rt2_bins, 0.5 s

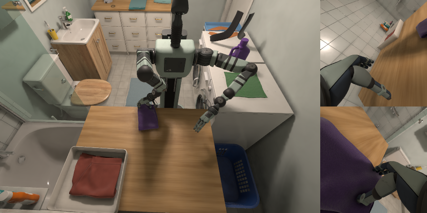R 284 -219 843, 0 -1 -100, -3 -100 1, 80, tips 14 -6 103, 18 82 106, 3 90 105, -10 90 102. L 506 160 960, 32 -30 -90, -65 63 -43, 81, tips 12 10 103, 18 -89 104, 3 -89 106, -10 -90 102. Base. Camera 974 -80 1821, -58 -1 -81, -2 100 0

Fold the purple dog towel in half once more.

0 126 128 128 128 128 128 8 128 128 128 128 127 129 129 127 128 128 128 128 128 128 128 128 128 128 0 128 128 128 128 128 128 128 128 128 128 128 128 128 128 128
